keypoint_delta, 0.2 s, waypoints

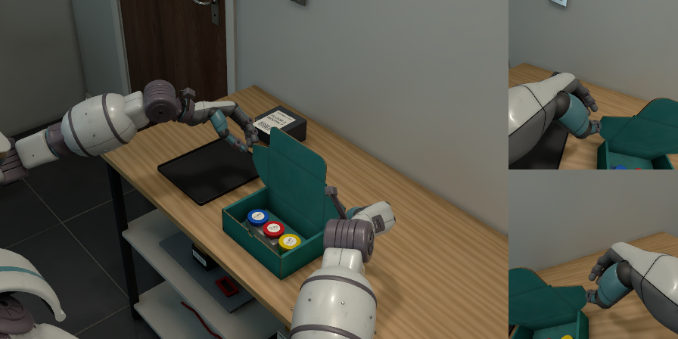R 227 981 1127, -26 64 72, 94 0 34, 22, tips 21 37 153, 30 80 154, 6 79 154. L -19 977 1422, 65 65 -39, -51 0 -86, 21, tips 22 -37 153, 30 -79 155, 6 -78 155. Base. Camera 1153, 0 60 80, 100 0 0

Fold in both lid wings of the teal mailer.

R485501519504500502496500498t500501500i500498500m500499500 L516500482502500504498500496t500499500i500501500m500500499 B500500500
